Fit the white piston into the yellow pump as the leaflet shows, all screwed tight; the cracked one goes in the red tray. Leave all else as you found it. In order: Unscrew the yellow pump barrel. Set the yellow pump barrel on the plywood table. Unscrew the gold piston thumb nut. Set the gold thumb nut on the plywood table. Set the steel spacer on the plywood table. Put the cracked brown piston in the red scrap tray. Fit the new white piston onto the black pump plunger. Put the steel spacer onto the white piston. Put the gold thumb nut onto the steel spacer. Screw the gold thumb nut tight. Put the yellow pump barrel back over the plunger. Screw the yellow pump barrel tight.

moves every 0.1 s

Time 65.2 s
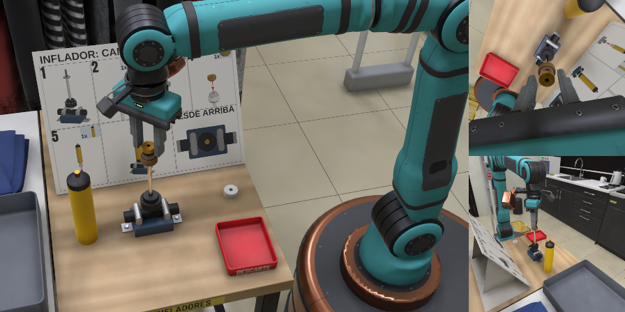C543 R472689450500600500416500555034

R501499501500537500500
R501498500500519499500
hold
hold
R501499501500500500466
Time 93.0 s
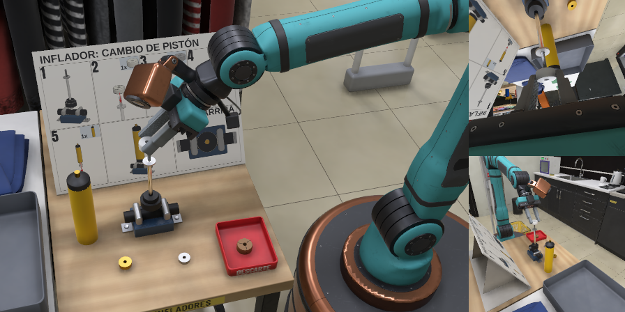C543 R470685450434573483525500403030

R502504500
R502505500
R501505501
R501506501
R501506501
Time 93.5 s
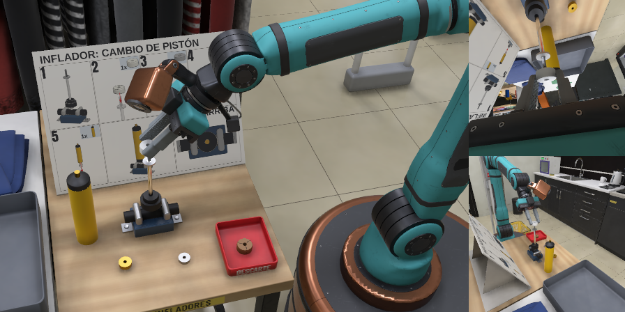C543 R471688450434573483525500403030

R501507500
R501507500
R501506500
R501506500
R501506500
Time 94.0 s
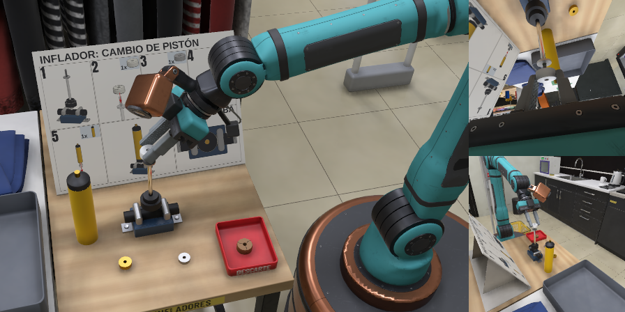C543 R471691450434573483525500403030

R501506500
R501506500
R501506501
R501506501
hold
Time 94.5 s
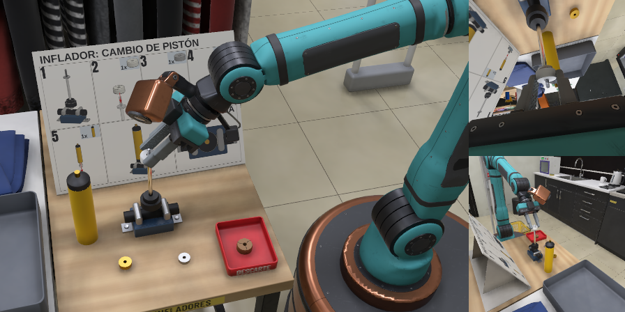C543 R471694450434573483525500403030

hold
R501501500
hold
hold
R501499500500500500500
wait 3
R501499500500500500522
hold
hold
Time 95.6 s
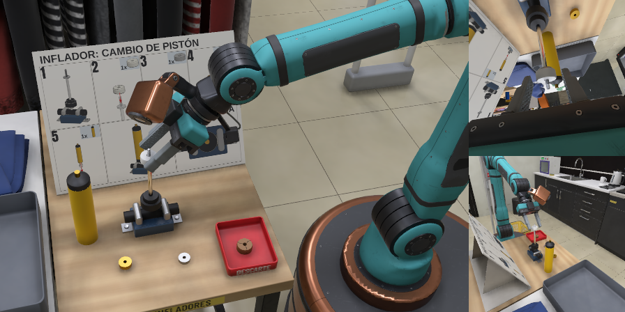C543 R471694450434573483525500403052

hold
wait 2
R501488501
R501478500
R502465500
R505461497500499500490
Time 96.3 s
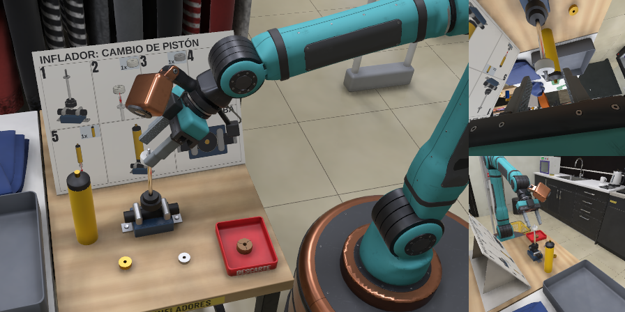C543 R471689450434573483525500403052

R516471486500497500500
R529490473500495501500
R539518463499493501500
R543542460499492501500
R540560463499492501500
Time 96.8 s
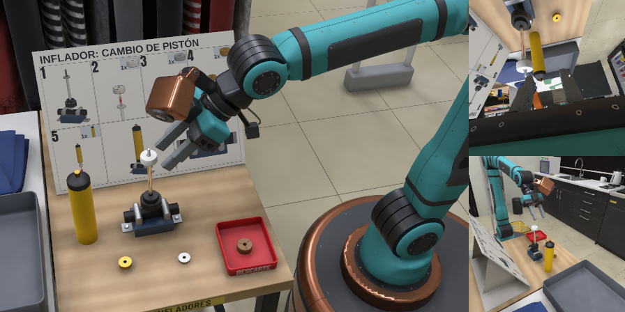C543 R481687440434572479531500405042

R536570467499492501500
R528572474499493501500
R521570481499493501500
R514558488
R508545494500496500500
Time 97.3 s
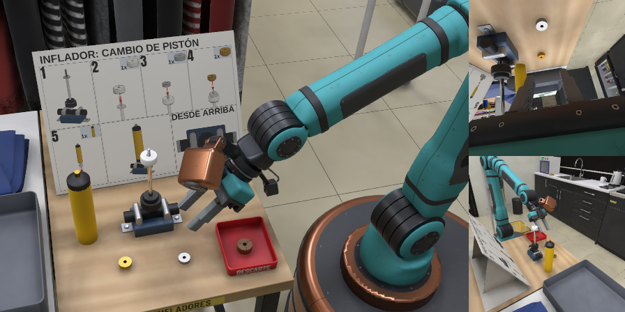C543 R491714430435571472540500408042

R504526497
R502512499
hold
hold
hold
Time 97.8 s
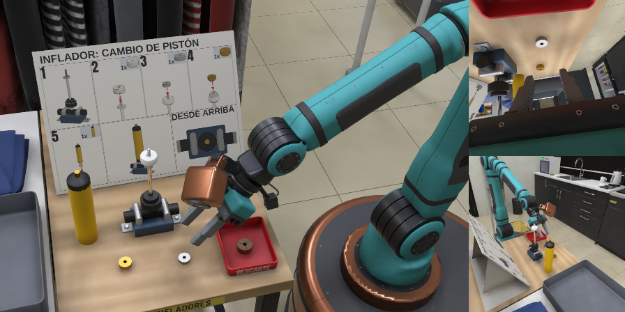C543 R492721429436571471542500409042

R497508498
R493518497
R491530496
R491535496
R495533497
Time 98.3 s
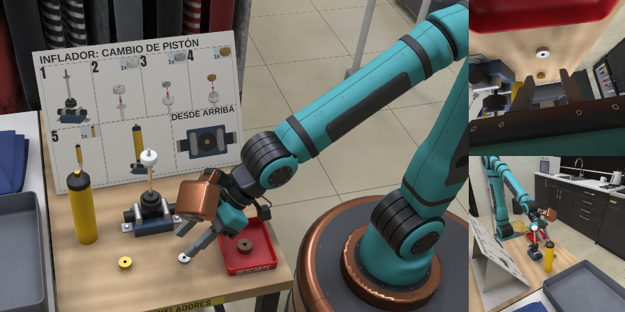C543 R489730428436571471542500409042

R498527499
R500521500
R501516500
R501512500
R501506500
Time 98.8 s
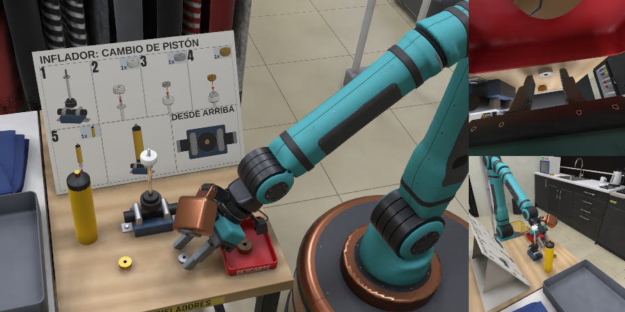C543 R489738428436571471542500409042

hold
hold
R501498501499500500460
R501498501499500500460
R501499501500500500468
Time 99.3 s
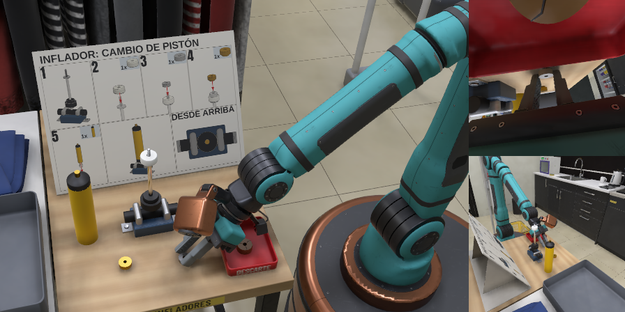C543 R489739428436571470542500409022

R501499500
hold
hold
hold
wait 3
R500485500
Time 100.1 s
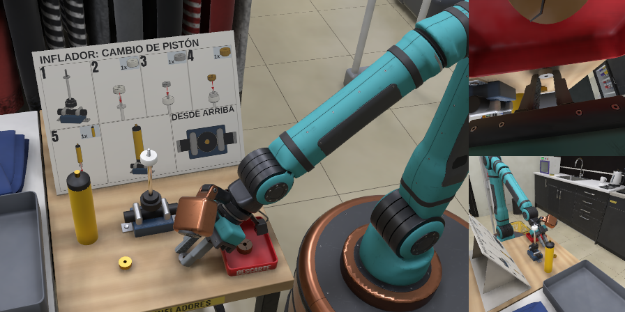C543 R489739428436571471542500409022

R500470500
R501447501500502501500
R501432501500503501500
R500420502499505501500
R500414502500505500500
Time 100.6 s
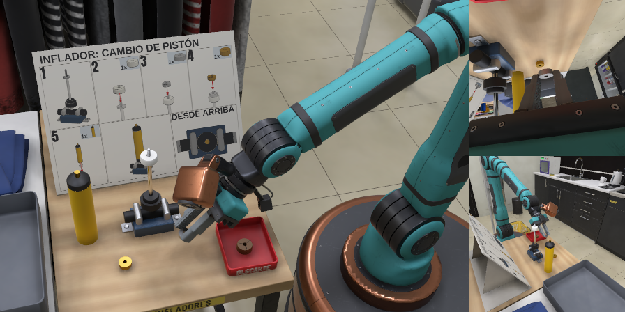C543 R489717428435571473539500408022

R498412505500506500500
R495411508500506500500
R490413514500506500500
R483419522500506500500
R472437536500506501500
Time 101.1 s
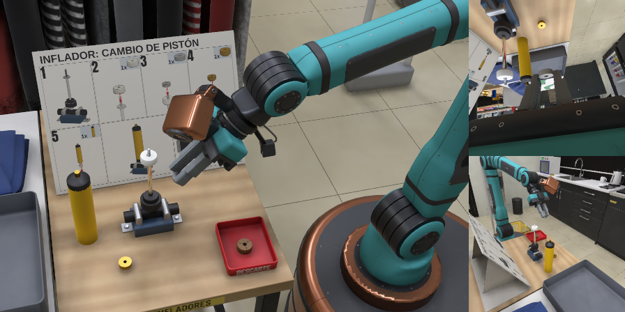C543 R485683433434571478531500405022

R462460548500506501500
R460489551500505501500
R464511545500504501500
R477524531500503501500
R488527517
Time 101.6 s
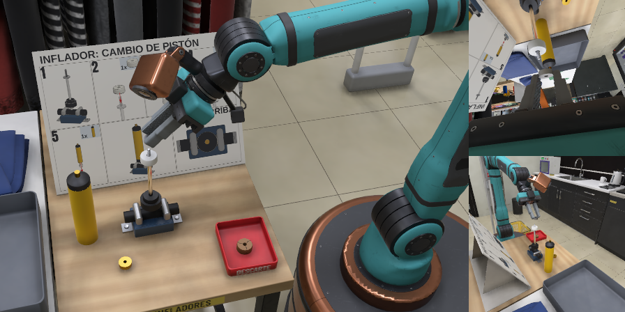C543 R471681449432571481526499403022

R496520507
R500510502
hold
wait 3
R501500500
R501502499
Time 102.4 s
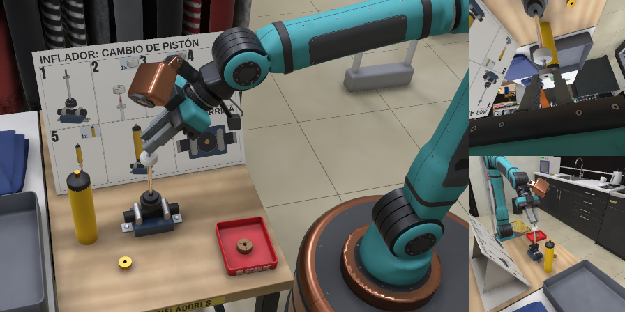C543 R471685450432571482525500403022

R501504499
R501505500
R501506500
R501506500
R501506500
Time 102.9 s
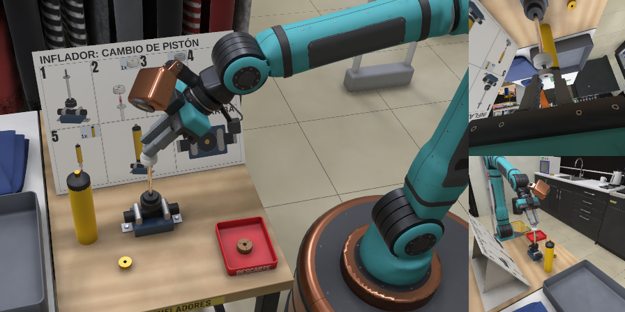C543 R471688450432571482525500403022

R501506500
R501506501
R501506501
hold
hold
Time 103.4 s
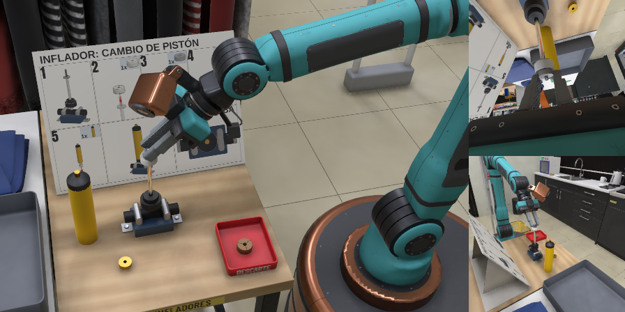C543 R471690450431570482525500403022

R501501500
hold
hold
R501499500500500500500
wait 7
R501499500500500500520
hold
hold
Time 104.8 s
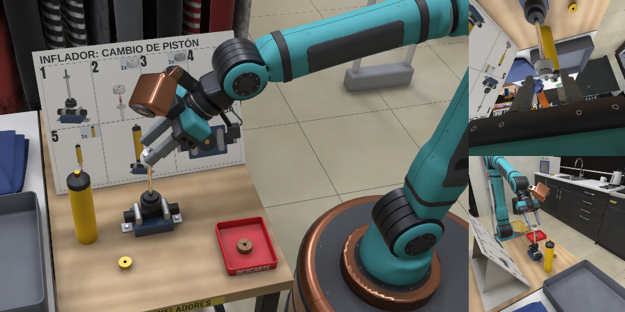C543 R471690450431570482525500403042

hold
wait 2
R501489501
R501478500501499499500
R501463498501495497500
R501452495502488494497
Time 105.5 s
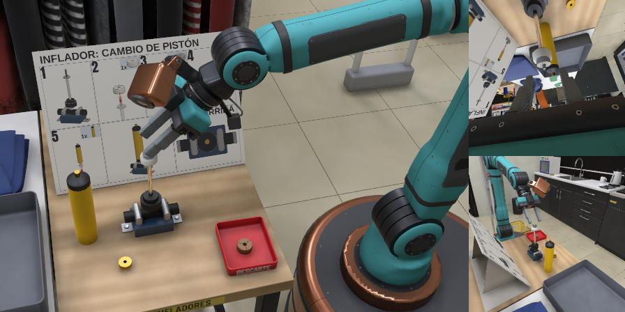C543 R471684450433572481528500404042

R499440487504479491500
R495434476506471488500
R488443459508464486500
R482462444510460485500
R479496439512457485500
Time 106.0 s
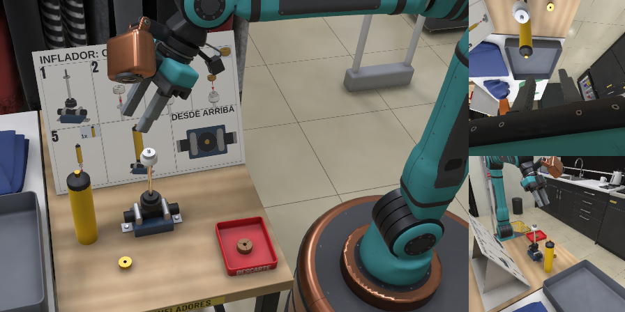C543 R467663437458584466564501424039

R481528442514456486500
R487556456516455488500
R493572470517455489500
R498581484518455492500
R500585493519456494500
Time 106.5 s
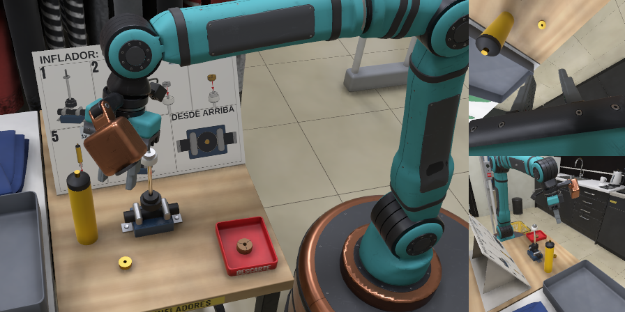C543 R462686422491596472597501475039

R501587499519457497500
R502585503519459499500
R502581505517463500500
R502574505515468502500
R501559504511476502500
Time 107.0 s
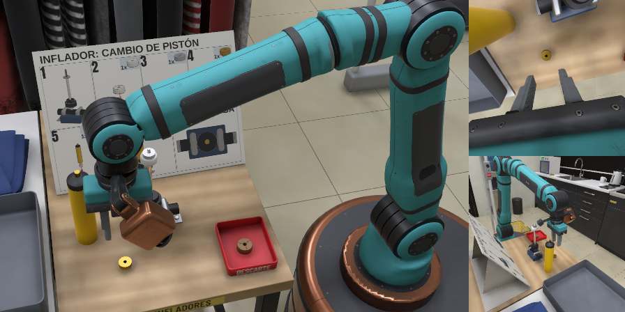C543 R462719423501600494596501527039

R501544503508483502500
R501525502
R501511501502495501500
hold
hold
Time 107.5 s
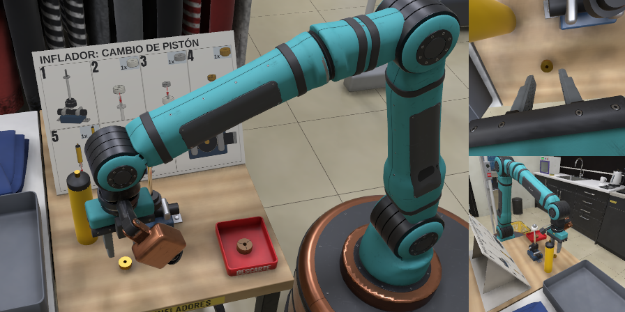C543 R462728423500600500592500539039

hold
hold
R501499501
hold
R501499502
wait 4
R501509502
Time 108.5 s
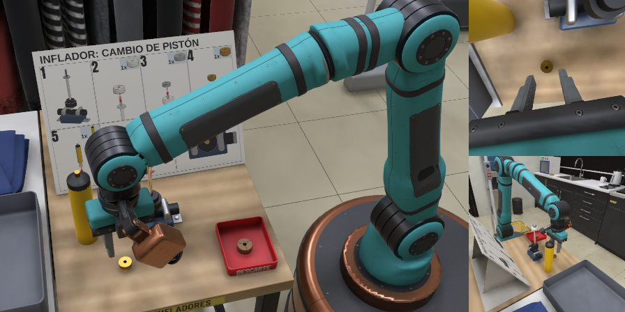C543 R462728423500600500592500539039

R501520502
R501527502
R500527501
R500522501
R501518501
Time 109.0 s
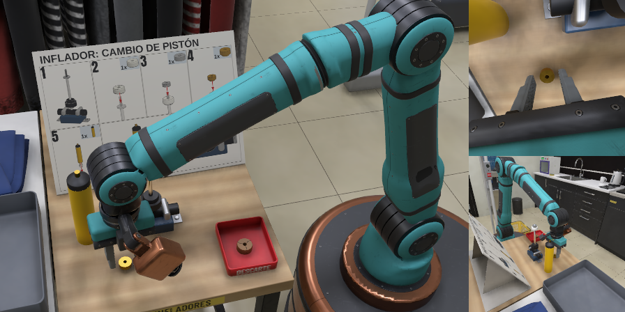C543 R462738423500600500592500539039

R501511501
R501505501
hold
hold
R501499501500500500461
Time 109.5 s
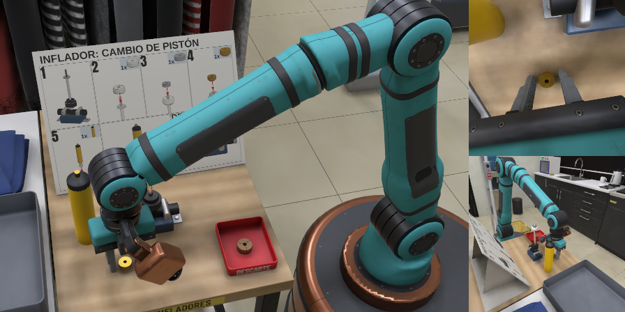C543 R462740424500600500592500539039

hold
hold
hold
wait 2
R501485501500499500500
R501469501500496500500
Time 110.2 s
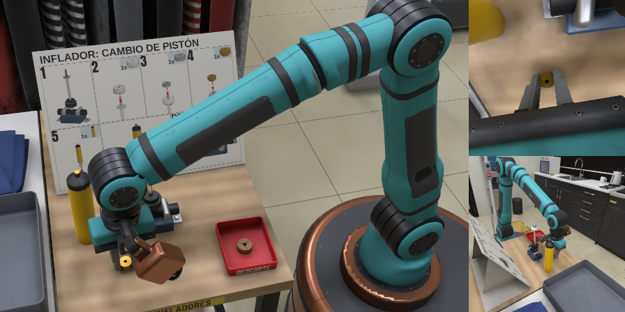C543 R462739424500600500592500539022

R501446500500489500500
R501430501500482500500
R501420501500475500500
R501414503500470500500
R502412505500467500500
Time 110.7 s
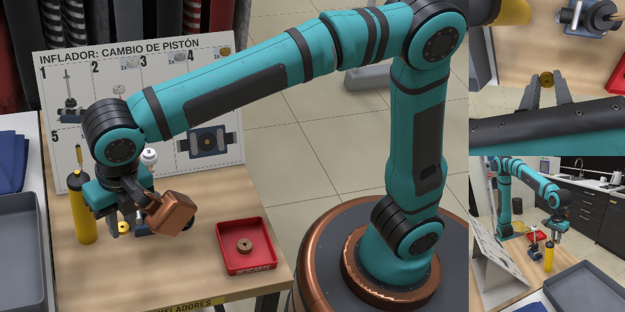C543 R462711424500600500577500564022

R504411509500465500500
R507414517500465500500
R511419528501465500500
R517437545501466500500
R522461559501467500500
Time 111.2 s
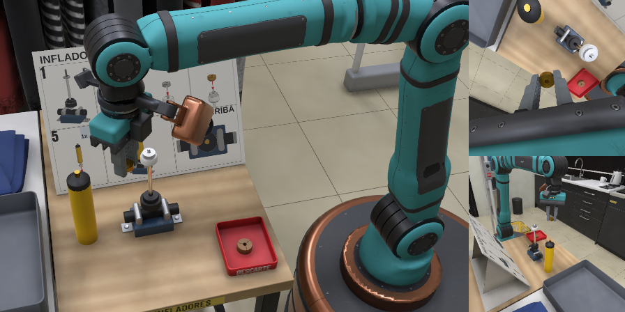C543 R466680433500600500539500592022

R523490563500471500500
R521512556500477500500
R514525538501485500500
R508528521501491500500
R504520508
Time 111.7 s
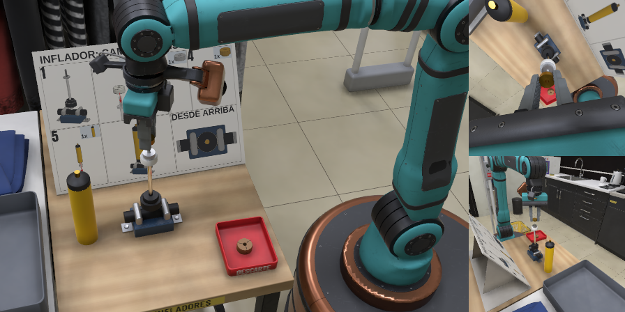C543 R472685450500600500514500599022

R502511502
hold
hold
hold
R501500501
R501502500
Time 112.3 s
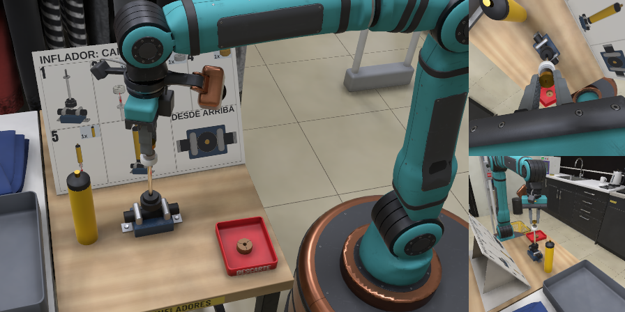C543 R472687451500600500513500599022

R501503500
R501504500
R501504501
R501504501
hold
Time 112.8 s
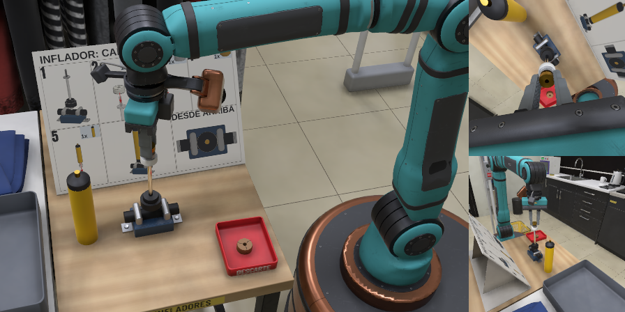C543 R472689450500600500513500599022

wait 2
R501501501500522500500
R501501501500544500500
R501501501500563500500
R501501501500569500500
R501501501500571500500
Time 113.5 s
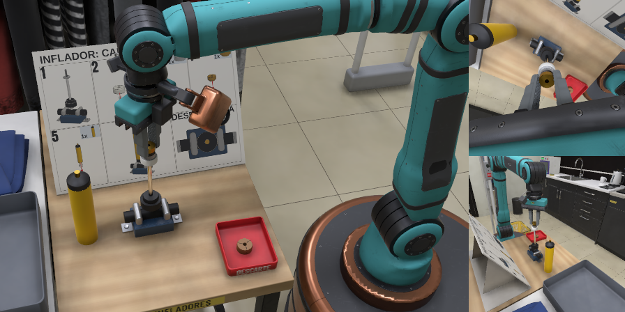C543 R472689450500600500562500578022

R501501501500571500500
R501501501500572500500
R501501501500572500500
R501501501500572500500
R501500501500572500500
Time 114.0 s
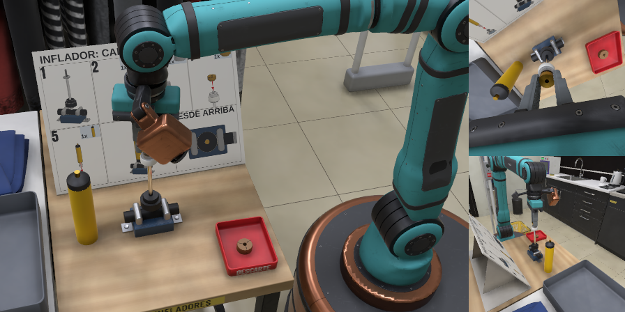C543 R472689450500600500600500492022

R501500501500572500500
R501500501500572500500
R501500501500572500500
R501500501500572500500
R501500501500572500500
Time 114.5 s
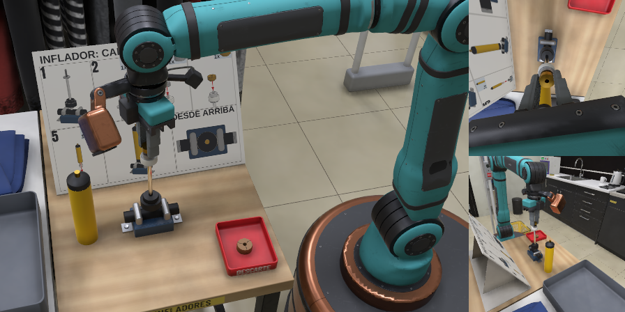C543 R472689450500600500549500413022

R501500501500572500500
R501500501500572500500
R501500501500572500500
R501500501500572500500
R501500501500572500500
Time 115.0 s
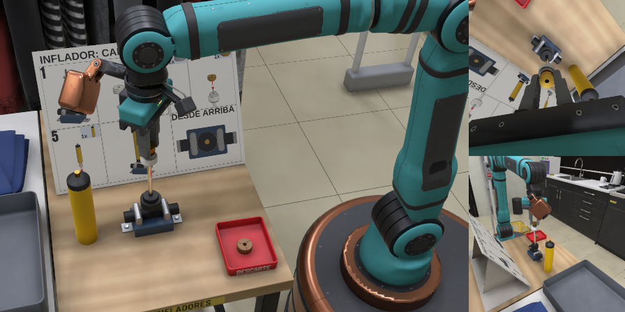C543 R472689450500600500455500411022

R501500501500572500500
R501499501500572500500
R501499501500572500500
R501499501500572500500
R501499501500571500500
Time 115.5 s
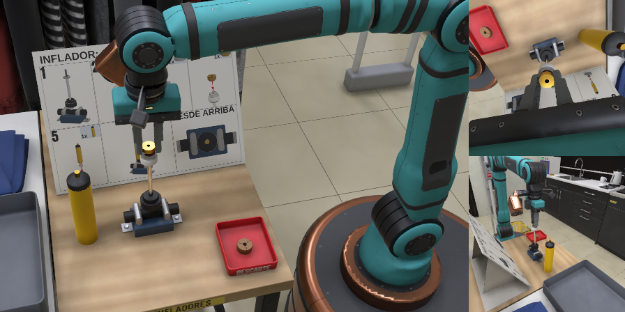C543 R472689450500600500401500489022

R501499501500571500500
R501499501500571500500
R501499501500568500500
R501499501500550500500
hold
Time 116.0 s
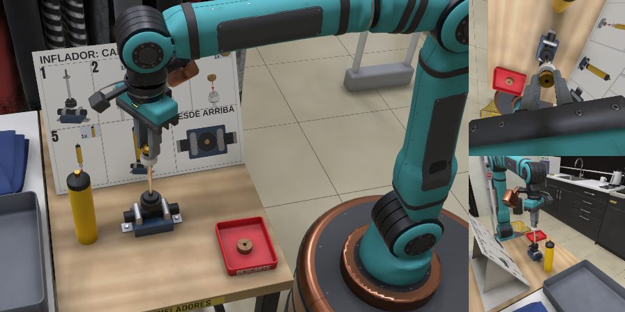C543 R472689450500600500432500573022

hold
hold
hold
hold
R501499501500500500512
